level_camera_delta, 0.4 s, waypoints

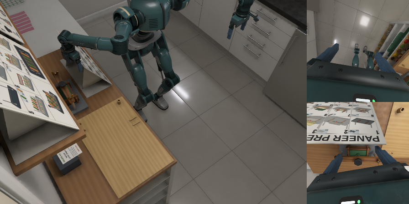R -455 1150 1098, 0 100 0, 76 0 -65, 99. L 482 1012 1231, 0 100 0, -76 0 -65, 110. Base. Camera 1403, 1 81 59, 100 -1 0

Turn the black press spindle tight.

done
